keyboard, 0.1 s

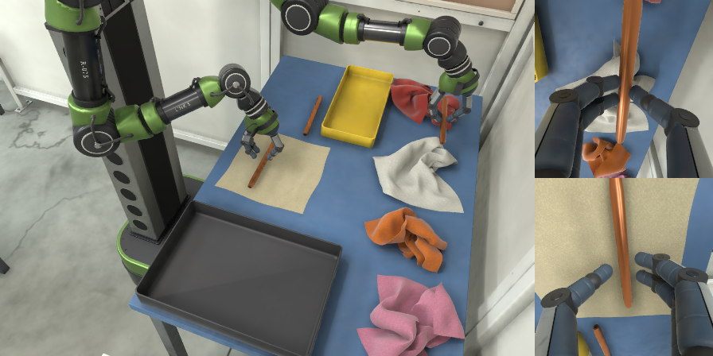R -14 845 824, 0 100 0, -93 0 37, 25, tips 0 -21 145, 12 21 147, -12 21 147. L 476 760 879, 0 100 0, 95 -1 -31, 8, tips 0 14 145, 12 -12 146, -12 -11 146. Base. Camera 892, 0 75 66, 100 0 0

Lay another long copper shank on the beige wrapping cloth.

R> a3 r4 s3 e1 L> a15 f1 s4 x8
